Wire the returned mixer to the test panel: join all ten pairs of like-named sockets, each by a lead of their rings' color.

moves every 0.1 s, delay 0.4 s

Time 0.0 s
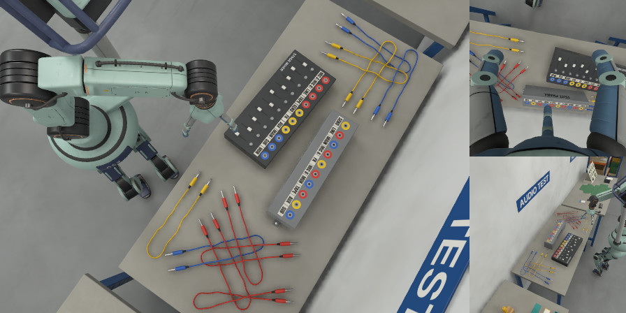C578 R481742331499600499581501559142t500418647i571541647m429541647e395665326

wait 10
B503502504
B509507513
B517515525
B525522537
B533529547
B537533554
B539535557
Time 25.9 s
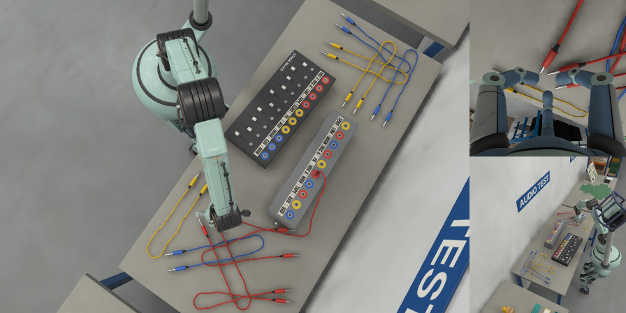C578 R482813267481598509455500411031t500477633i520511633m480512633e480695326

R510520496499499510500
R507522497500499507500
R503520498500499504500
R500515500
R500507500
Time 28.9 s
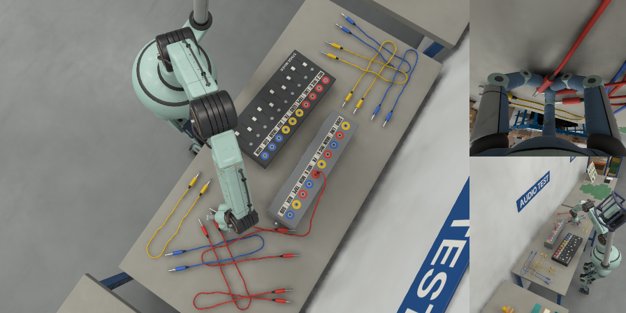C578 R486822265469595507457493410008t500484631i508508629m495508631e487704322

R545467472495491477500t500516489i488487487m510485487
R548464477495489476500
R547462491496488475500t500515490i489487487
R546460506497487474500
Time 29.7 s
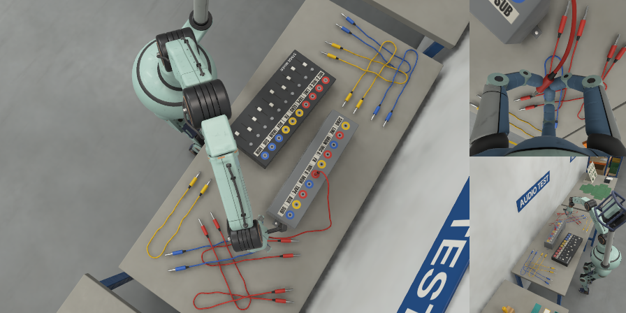C578 R521789248522597499477504403008t500484631i508507630m495507631e483697326

R524477556502491482500
R523480559502492482500
R522483560502493483500m508484489
R521487560502494484500
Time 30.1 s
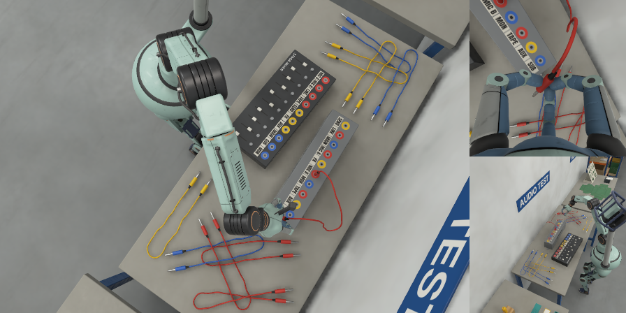C578 R537774263553585505496508400008t500483631i508507630m495507631e481686336

R522493562503495484500
R522498561503495485500
R522505561503495487500m507484489
R523511561504495488500
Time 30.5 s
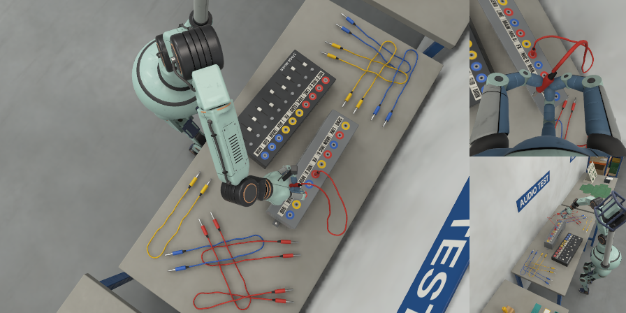C578 R548764288571569513510509401008t500483631i507507630m495507631e478676350

R522516560504496490500
R522520561503496491500m506483490
R522520560502496492500
R522519561501496493500
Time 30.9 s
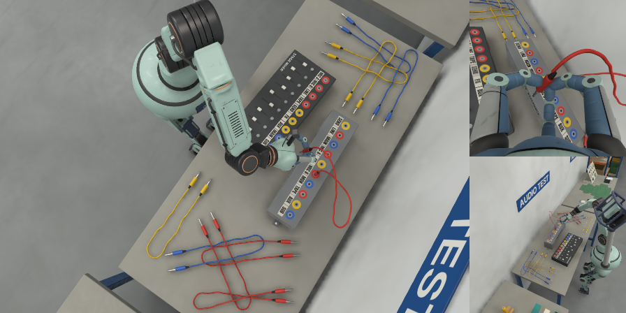C578 R558762315584551521519510402008t500483631i507507630m494507631e479672360

R521516561499495494500
R521514562497494495500t500516489i490487486m505483490
R520513562496494495500
R518515560495494494500
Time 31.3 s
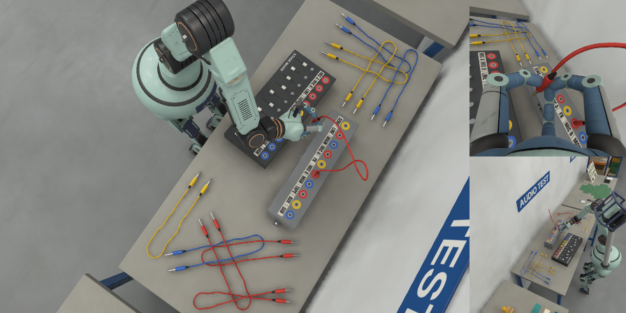C578 R568769341589537527525510404008t500483632i507507630m494507631e484673362

R513527549495495495500
R509539535496496497500m504483491
R504540517498498499500t500515490i492487488m503485493
R500533507499499499500t500512493i496488492m500488496
